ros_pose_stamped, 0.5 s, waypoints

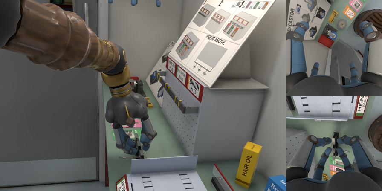R 677 -13 71, 30 6 -95, -79 57 -22, 33, tips 0 -26 179, 26 0 179, 0 26 179, -26 0 179. L 624 537 477, 0 0 -100, 0 -100 0, 195, tips 0 110 179, 110 0 179, 0 -110 179, -110 0 179. Base. Camera 670 -653 492, 2 93 -37, 100 1 6
right_pose: {position: {x: 0.6768, y: -0.0128, z: 0.0710}, orientation: {x: -0.462, y: 0.873, z: -0.044, w: 0.149}}
right_gripper: {position: 0.0329}
right_thumb: {thumb_x: 0.0000, thumb_y: -0.0265, thumb_z: 0.1790}
right_index: {index_x: 0.0261, index_y: 0.0000, index_z: 0.1787}
right_middle: {middle_x: 0.0000, middle_y: 0.0261, middle_z: 0.1787}
right_ring: {ring_x: -0.0259, ring_y: 0.0000, ring_z: 0.1787}
left_pose: {position: {x: 0.6244, y: 0.5373, z: 0.4766}, orientation: {x: 1.000, y: 0.000, z: -0.001, w: 0.000}}
left_gripper: {position: 0.1954}
left_thumb: {thumb_x: 0.0000, thumb_y: 0.1098, thumb_z: 0.1788}
left_index: {index_x: 0.1098, index_y: 0.0000, index_z: 0.1788}
left_middle: {middle_x: 0.0000, middle_y: -0.1098, middle_z: 0.1788}
left_ring: {ring_x: -0.1099, ring_y: 0.0000, ring_z: 0.1788}
base: {forward: 0.0000, left: 0.0000, turn_left: 0.000}

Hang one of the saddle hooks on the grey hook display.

right_pose: {position: {x: 0.6878, y: -0.0098, z: 0.0339}, orientation: {x: -0.466, y: 0.870, z: -0.047, w: 0.151}}
right_gripper: {position: 0.0328}
right_thumb: {thumb_x: 0.0000, thumb_y: -0.0263, thumb_z: 0.1789}
right_index: {index_x: 0.0266, index_y: 0.0000, index_z: 0.1793}
right_middle: {middle_x: 0.0000, middle_y: 0.0265, middle_z: 0.1793}
right_ring: {ring_x: -0.0263, ring_y: 0.0000, ring_z: 0.1793}
left_pose: {position: {x: 0.6245, y: 0.5372, z: 0.4765}, orientation: {x: 1.000, y: 0.000, z: -0.001, w: 0.001}}
base: {forward: -0.0001, left: 0.0002, turn_left: 0.000}
